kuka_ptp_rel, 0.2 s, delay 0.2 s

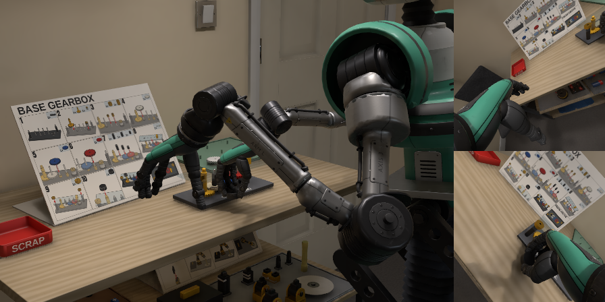R joints 56 12 -75 102 16 -88 69, 446 94 48, -1 0 -100, 99 15 -1, 24, tips 15 28 124, 21 67 125, 3 68 125, -12 61 122, -28 64 109. L joints -21 33 58 134 63 -91 -8, 315 456 174, 0 0 -100, -100 0 0, 96, tips 15 12 123, 21 -106 124, 4 -106 125, -13 -107 122, -28 -104 102. Torso joints 232. Base. Camera -414 1284 580, 57 -77 -28, -80 -59 0

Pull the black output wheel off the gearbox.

R: PTP_REL {A1 0.14, A2 0.05, A3 -0.25, A4 -0.06, A5 0.08, A6 0.15, A7 0.21}
R: GRIP(9.9)
